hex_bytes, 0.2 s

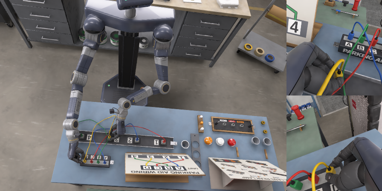R -218 1292 195, 65 64 -40, -57 6 -82, 2, tips 16 34 125, 16 58 127, 7 45 63, -10 43 56, -22 42 51. L -68 1295 346, -60 72 -35, -49 2 87, 2, tips 18 -34 124, 17 -57 125, 7 -45 63, -10 -43 56, -22 -42 51. Base. Camera 1348, 10 89 45, 99 -11 0

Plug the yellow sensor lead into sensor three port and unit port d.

8468127D0801808812FFF80080080080080080080080080080080080080080080083B7ED7CF800800800FFF800800800800800800800800800800800800800800800800800800
